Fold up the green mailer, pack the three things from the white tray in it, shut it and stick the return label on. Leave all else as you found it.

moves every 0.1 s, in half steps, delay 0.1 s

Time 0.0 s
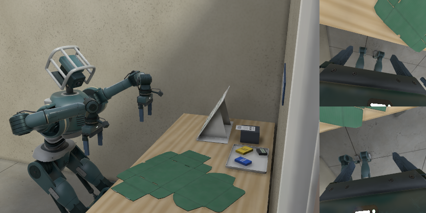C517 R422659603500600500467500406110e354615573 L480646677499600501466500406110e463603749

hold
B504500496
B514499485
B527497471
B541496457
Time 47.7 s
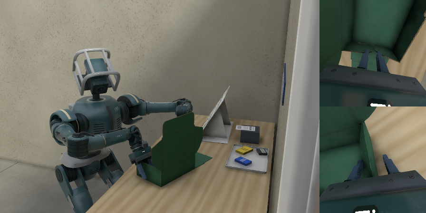C517 R489687590539584463430502428058e417633554 L529678634500600498428501570022e537638708

R501504498499500502497
hold
R502504496499502502497
hold
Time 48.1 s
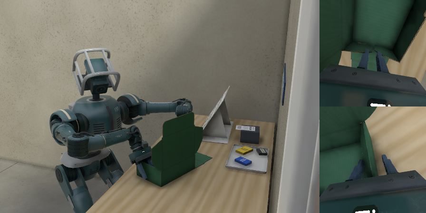C517 R489687590540584464430502428053e418633554 L529678634500600498428501570022e537638708

R500502496499502502497
hold
R500502496499500502497
hold
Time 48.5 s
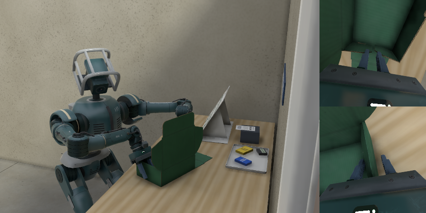C517 R489687590539584464430502429049e418633554 L529678634500600498429501570022e537638708

R500502496497502501497
hold
R500504496498502504497
hold
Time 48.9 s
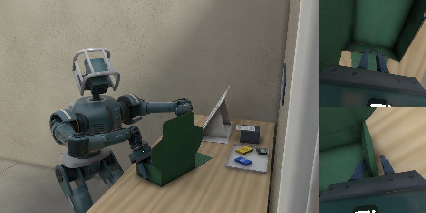C517 R489687590540584463430502429045e418633554 L529678634500600498429501570022e537638708

R500504496499500502497
hold
R499502493499502502497
hold
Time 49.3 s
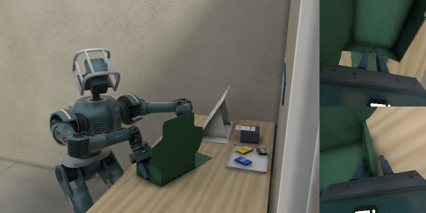C517 R489687590540584464430502428041e418633554 L529678634500600498429501570022e537638708

R499502493497502503497
hold
R499502493499500502497
hold
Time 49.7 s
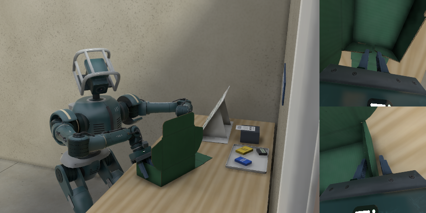C517 R489687590539584463430502428037e418633554 L529678634500600498429501570022e537638708

R499502493498502504497
R499502493497502503500
R499502493497502501497
hold
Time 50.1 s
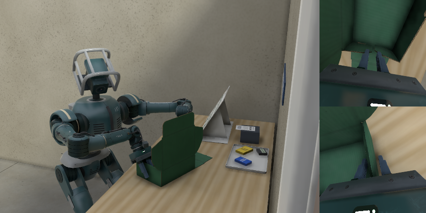C517 R489687590539585464430502428033e418633554 L529678634500600498429501570022e537638708

R499502493499502502497
hold
R497502492497502503497
hold
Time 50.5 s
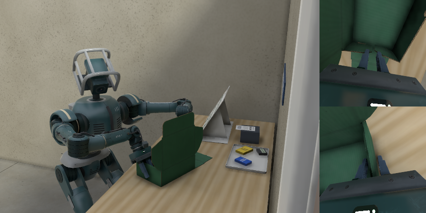C517 R489687590540584464430502428030e418633554 L529678634500600498429501570022e537638708

R497502492498502504497
hold
R499502493497500501497
R499502493497500501500
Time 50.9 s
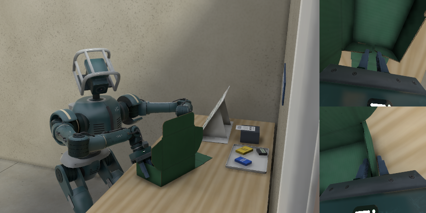C517 R489687590539585464430502428027e418633554 L529678634500600498429501570022e537638708

R497502492497502501497
hold
R497502492498502504497
hold
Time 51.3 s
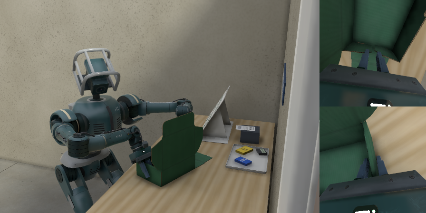C517 R489687590540584464430502428024e418633554 L529678634500600498429501570022e537638708

R499502493497502501497
R499502493497502501500
R497502492498502504497
hold
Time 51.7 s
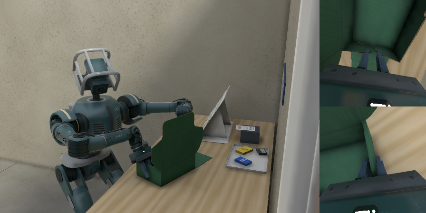C517 R489687590540584464430502428020e418634554 L529678634500600498429501570022e537638708

R497500492497500501497
R499500493497500501500
R497502492497502503497
hold
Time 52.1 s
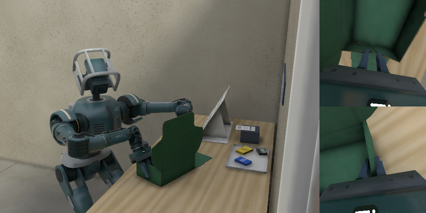C517 R489687590540584464431502428017e418634554 L529678634500600498429501570022e537638708

R499502493499502502497
R499502493499502502497
R499500493499500502497
R499500493497500501497
